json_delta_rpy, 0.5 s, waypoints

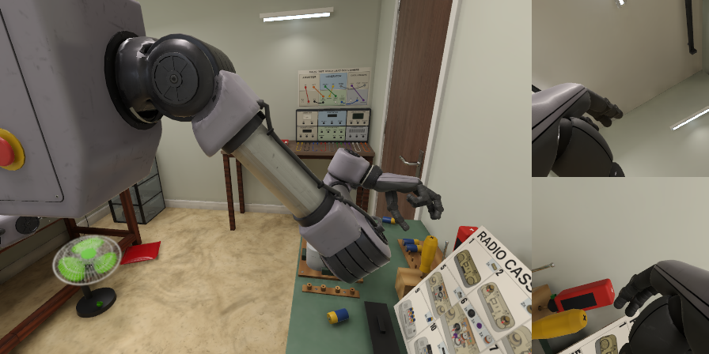R 297 -650 247, -54 -39 -75, 22 -92 33, 59, tips 15 10 124, 24 84 125, 5 84 125, -11 40 67, -27 37 60. L 311 270 381, 98 -14 -16, -17 -4 -98, 96, tips 15 12 123, 26 -105 124, 5 -106 125, -16 -106 122, -40 -102 103. Base. Camera -323 -375 590, 92 15 -35, 15 -99 -4

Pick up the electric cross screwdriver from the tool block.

{"right": {"position": {"x": -0.7, "y": -119.6, "z": 4.2}, "rotation": {"roll": 11.0, "pitch": -17.2, "yaw": -12.2}, "thumb": {"thumb_x": 0.2, "thumb_y": -0.2, "thumb_z": 0.0}, "index": {"index_x": -0.1, "index_y": 0.2, "index_z": 0.0}, "middle": {"middle_x": 0.0, "middle_y": 0.3, "middle_z": 0.0}, "ring": {"ring_x": 0.0, "ring_y": 0.0, "ring_z": -0.6}, "little": {"little_x": 0.0, "little_y": 0.0, "little_z": 0.2}}, "left": {"position": {"x": 0.2, "y": -0.2, "z": 0.0}, "index": {"index_x": 0.0, "index_y": 0.1, "index_z": 0.0}, "middle": {"middle_x": 0.0, "middle_y": 0.1, "middle_z": 0.0}}}
